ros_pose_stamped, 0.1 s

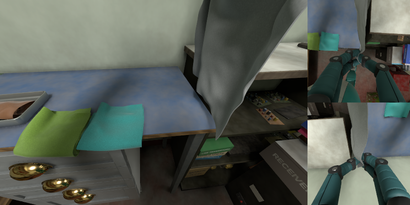R 532 -154 1110, 20 0 -98, 0 100 0, 0, tips 0 -4 145, 12 1 145, -12 4 149. L 317 -154 1111, 37 0 -93, 0 -100 0, 0, tips 0 4 145, 12 -5 148, -12 -2 144. Base. Head -6 40. Camera 193 -8 1053, 76 -8 -64, -10 -100 0
right_pose: {position: {x: 0.5321, y: -0.1545, z: 1.1096}, orientation: {x: -0.001, y: 0.995, z: -0.002, w: 0.101}}
right_gripper: {position: 0.0000}
right_thumb: {thumb_x: 0.0000, thumb_y: -0.0038, thumb_z: 0.1448}
right_index: {index_x: 0.0115, index_y: 0.0012, index_z: 0.1450}
right_middle: {middle_x: -0.0115, middle_y: 0.0043, middle_z: 0.1486}
left_pose: {position: {x: 0.3167, y: -0.1544, z: 1.1107}, orientation: {x: -0.982, y: -0.002, z: -0.189, w: 0.000}}
left_gripper: {position: 0.0000}
left_thumb: {thumb_x: 0.0000, thumb_y: 0.0039, thumb_z: 0.1453}
left_index: {index_x: 0.0115, index_y: -0.0046, index_z: 0.1478}
left_middle: {middle_x: -0.0115, middle_y: -0.0016, middle_z: 0.1444}
base: {forward: 0.0000, left: 0.0000, turn_left: 0.000}
head: {pan: -0.099, tilt: 0.698}

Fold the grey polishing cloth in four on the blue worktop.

right_pose: {position: {x: 0.5321, y: -0.1615, z: 1.0996}, orientation: {x: -0.001, y: 0.996, z: -0.001, w: 0.088}}
right_gripper: {position: 0.0003}
right_thumb: {thumb_x: 0.0000, thumb_y: 0.0161, thumb_z: 0.1333}
right_index: {index_x: 0.0115, index_y: -0.0131, index_z: 0.1379}
right_middle: {middle_x: -0.0115, middle_y: -0.0160, middle_z: 0.1369}
left_pose: {position: {x: 0.3166, y: -0.1614, z: 1.1026}, orientation: {x: -0.986, y: -0.002, z: -0.168, w: 0.002}}
left_thumb: {thumb_x: 0.0000, thumb_y: -0.0176, thumb_z: 0.1324}
left_index: {index_x: 0.0115, index_y: 0.0145, index_z: 0.1381}
left_middle: {middle_x: -0.0115, middle_y: 0.0110, middle_z: 0.1384}
base: {forward: 0.0000, left: -0.0001, turn_left: 0.000}
